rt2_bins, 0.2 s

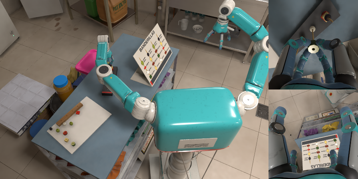R 440 -204 435, 0 0 -100, 0 100 0, 126, tips 0 -73 123, 72 0 123, 0 72 123, -72 0 123. L 571 501 169, 1 -1 -100, 99 -13 1, 19, tips 0 17 123, 16 0 123, 0 -15 123, -16 0 123. Base. Camera -608 288 1313, 62 2 -78, -3 -100 -5

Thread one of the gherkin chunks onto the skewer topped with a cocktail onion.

0 128 128 128 128 128 128 0 128 128 128 128 128 128 128 128 128 128 128 128 128 128 120 128 128 128 247 128 128 128 128 128 128 128 128 128 128 128 128 128 128 128
